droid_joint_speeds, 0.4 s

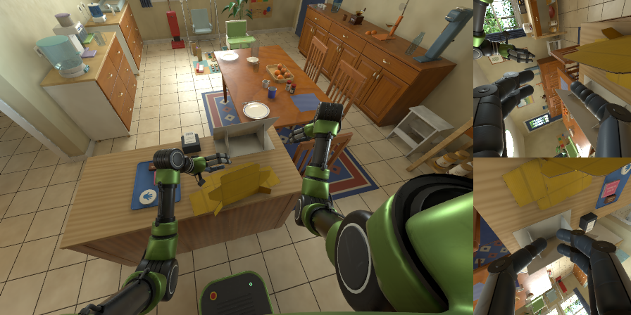R joints 28 26 101 -5 -104 -108, 603 -424 1201, 37 42 -83, -1 89 45, 12, tips 0 -16 146, 12 14 147, -12 14 147. L joints -15 13 107 25 -97 -69, 547 -79 1212, 11 -94 -33, 22 35 -91, 50, tips 0 34 145, 12 -33 147, -12 -33 146. Torso joints 825. Base. Head -14 52. Camera 107 -20 1824, 59 -15 -79, -25 -97 0

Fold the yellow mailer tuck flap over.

[0.00, 0.00, 0.00, 0.00, 0.00, 0.00, 0.90, 0.000, 0.000, 0.000, 0.000, 0.000, 0.000, 0.000, 0.000, 0.000, -0.19, 0.12, -0.07, -0.41, 0.07, -0.48, 0.60, 0.000, 0.000, 0.000, 0.000, 0.000, 0.000, 0.000, 0.000, 0.000, 0.000, 0.000, 0.000, 0.000, 0.00, 0.00]
